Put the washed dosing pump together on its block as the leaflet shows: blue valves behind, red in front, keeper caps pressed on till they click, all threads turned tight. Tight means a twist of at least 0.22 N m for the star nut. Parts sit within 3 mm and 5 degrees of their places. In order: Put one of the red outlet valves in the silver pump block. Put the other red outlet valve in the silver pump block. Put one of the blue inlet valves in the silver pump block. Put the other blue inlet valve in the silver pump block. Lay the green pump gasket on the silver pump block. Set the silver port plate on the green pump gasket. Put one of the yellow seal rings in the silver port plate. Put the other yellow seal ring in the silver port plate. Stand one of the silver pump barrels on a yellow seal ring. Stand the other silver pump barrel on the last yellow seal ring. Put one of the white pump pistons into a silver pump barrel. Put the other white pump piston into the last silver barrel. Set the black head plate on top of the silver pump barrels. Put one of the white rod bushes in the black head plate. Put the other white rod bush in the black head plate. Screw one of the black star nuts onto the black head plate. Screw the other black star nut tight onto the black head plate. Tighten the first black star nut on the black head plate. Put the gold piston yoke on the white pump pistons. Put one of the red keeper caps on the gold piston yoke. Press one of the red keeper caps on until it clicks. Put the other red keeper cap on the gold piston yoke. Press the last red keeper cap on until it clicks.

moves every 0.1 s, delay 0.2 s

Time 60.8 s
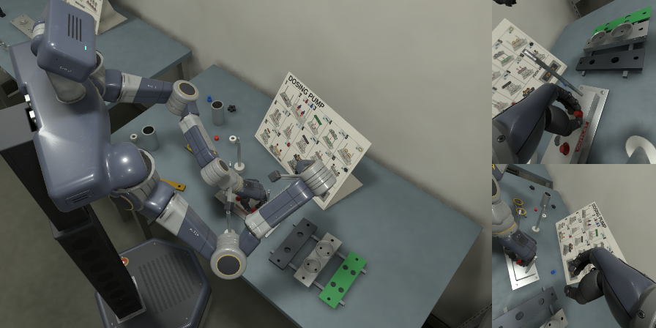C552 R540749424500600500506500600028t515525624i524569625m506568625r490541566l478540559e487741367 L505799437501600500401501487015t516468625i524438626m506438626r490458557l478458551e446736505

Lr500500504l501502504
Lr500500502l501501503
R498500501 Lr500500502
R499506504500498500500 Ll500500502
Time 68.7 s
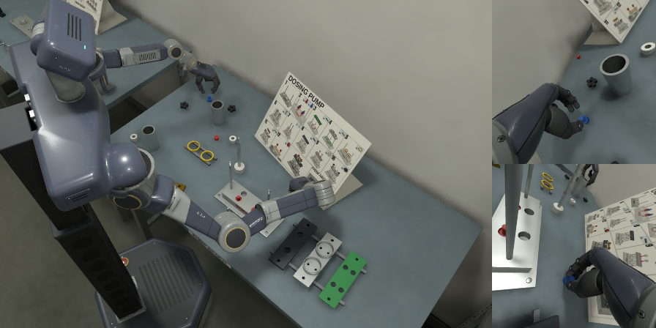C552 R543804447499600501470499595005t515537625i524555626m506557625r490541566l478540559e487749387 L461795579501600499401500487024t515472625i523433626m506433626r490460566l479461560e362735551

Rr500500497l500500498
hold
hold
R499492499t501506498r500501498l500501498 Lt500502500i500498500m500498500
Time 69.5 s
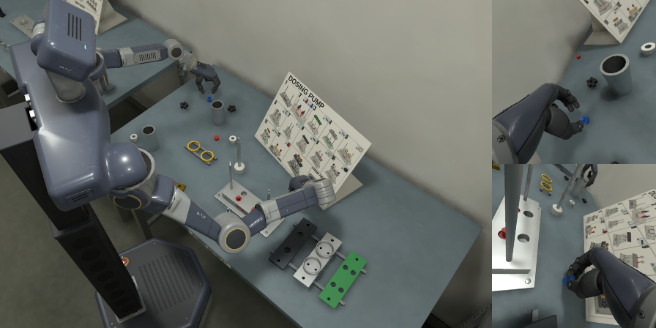C552 R543802447500600501470499596004t515537624i524555625m507557625r490541560l478540554e487749386 L461795579500600499401500487026t515473625i523432626m506432626r490460566l479461560e362735551

R458475505500507500500t501507498m499496499r499501499
R454477505500507501500t501508498i499496499
R453478506500507501500t501509497m500495498r500501498l500501499
R453480506500507500500r500501498l500501498
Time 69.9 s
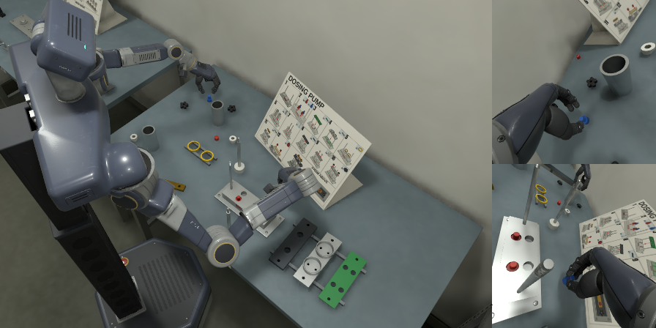C552 R530790449501600500481500598004t515537624i524555625m506557625r490542559l478541553e478756379 L461795579501600499401500487028t515474625i523432626m506431626r490460566l479461560e362735551

R453483506500507500500
R457491505500507501500t500508498
R464500504500507501500
R475512503500507500500
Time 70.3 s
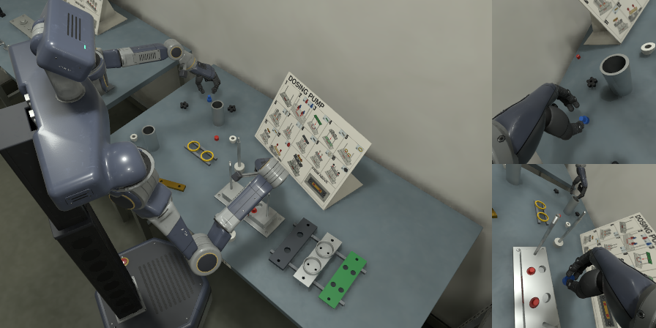C552 R510781452501600500492500600003t516538624i524555626m507557625r490543557l478542551e466764378 L461795579501600499401500487028t515474625i523432626m506431626r490460566l479461560e362735551

R484521501500507500500
R492522500e478508503
R498517499499502500500 Le502496503
R500509499
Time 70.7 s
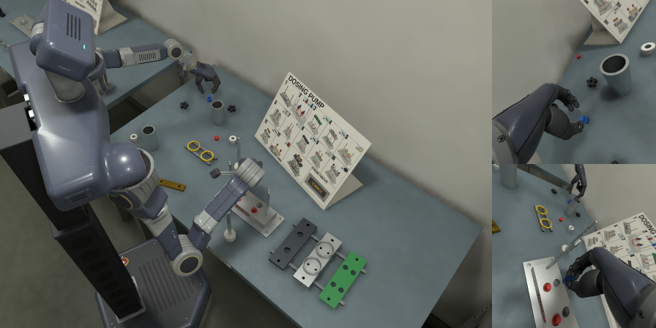C552 R498786454500600500503500600003t516538624i524555626m507557625r490543556l478542551e452771381 L461795579501600499401500487028t515474625i523432626m506431626r490460566l479461560e362735551

R500502499500500500500
hold
hold
hold
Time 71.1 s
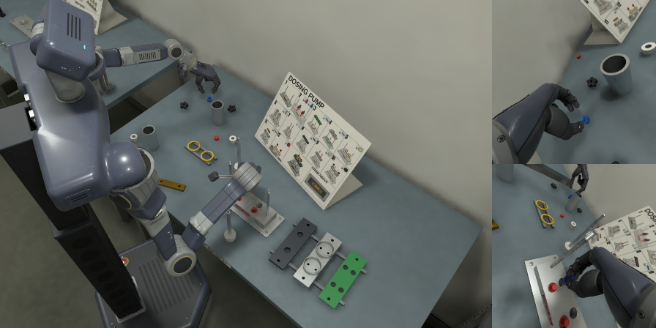C552 R498790454500600500504500600003t516538624i524555626m507557625r490543556l478542551e448772381 L461795579500600499401500487028t515474625i523432626m506431626r490460566l479461560e362734552

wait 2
R500501497501500501500
R500503496502500503500
R500507497
R499509499501500501500
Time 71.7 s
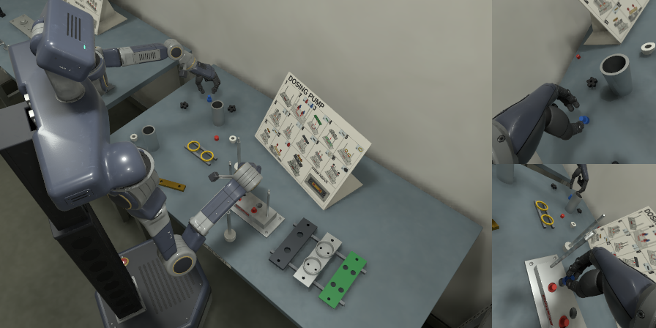C552 R498790454500600500504500600003t516538624i524555626m507557625r490543556l478542551e448772381 L461795579501600499401500487028t515474625i523432626m506431626r490460566l479461560e362734552

R499511499t499508497
R499512499
R499511499
R499510499
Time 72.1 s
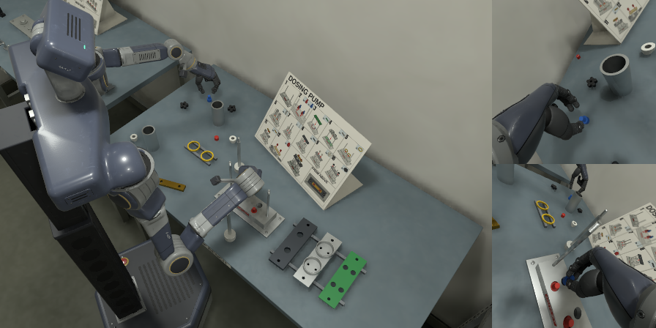C552 R498794453497600502504499600003t516538624i524555626m507557625r490543556l478542551e446773382 L461795579501600499401500487028t515474625i523432626m506431626r490460566l479461560e362734552

hold
hold
hold
R500500499
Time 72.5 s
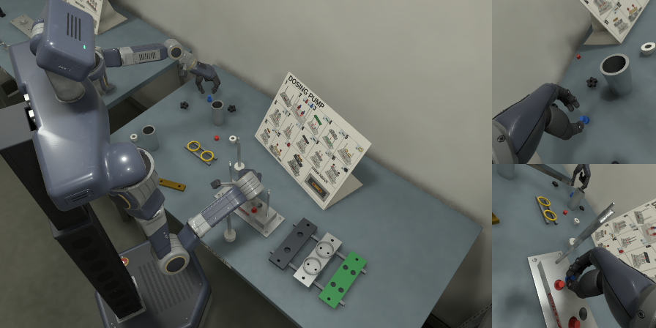C552 R497798454497600502504498600003t516538624i524555626m507556625r490543556l478542551e444773383 L461795579501600499401500487028t515474625i523432626m506431626r490460566l479461560e362734552

Rt499506499i499497499m499497499
Rt500502500i500499500m500499500 L499499502
Rt500499500i500501500m500501500 L499499505
Rt500498500i500502500m501502500 L499499504
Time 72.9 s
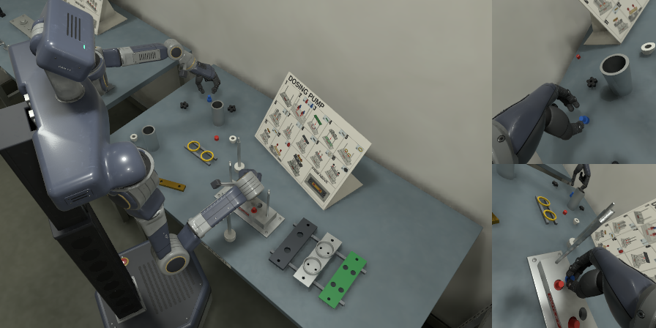C552 R498798454497600502504498600003t515537624i524555626m506556625r490543556l478542551e444773383 L461795579501600499401500487028t515474625i523432626m506431626r490460566l479461560e362734552

Rt500497500i500504500m500504500
Rt500496500i500505500m500505500
Rt500492500i500510500m500508500r500499502l501498502
Rt500491500i499508500r500498506l501497503
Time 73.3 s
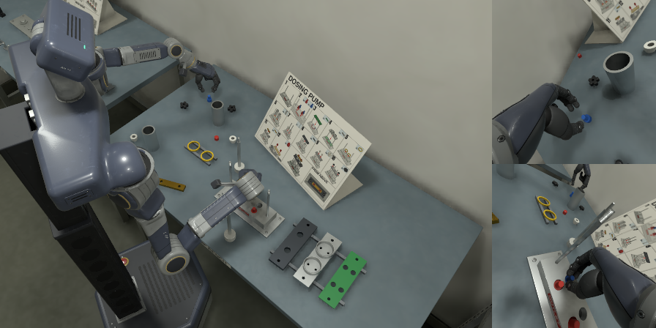C552 R498799454497600502504499600010t515535625i524558626m507560626r490543556l478542551e444773383 L460795581501600499401500487028t515474625i523432626m506431626r490460566l479461560e362734552

R499498498t500495500i499505500r500498506l500498505
R499491498r500499503
R500481499500501500500r500500502l500500503
R501468499500505500500r500500502
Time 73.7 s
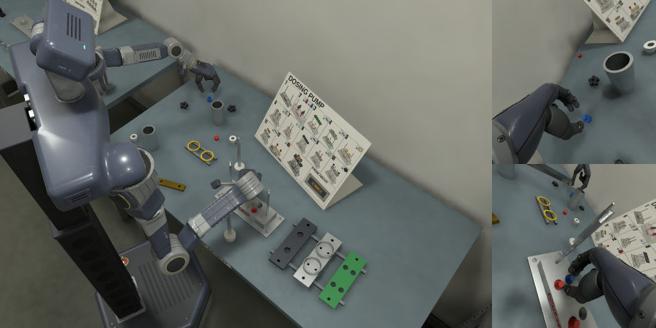C552 R497798453497600502504499600025t515527625i524567626m507567626r490541562l478539555e444773383 L460795581501600499401500487028t515474625i523432626m506431626r490460566l479461560e362734552

R504458498500511500500l501500502
R513458496500515500500r500500502
R524464494500517500500r500500502l501500502
R536477491500517500500l500500501e532486492
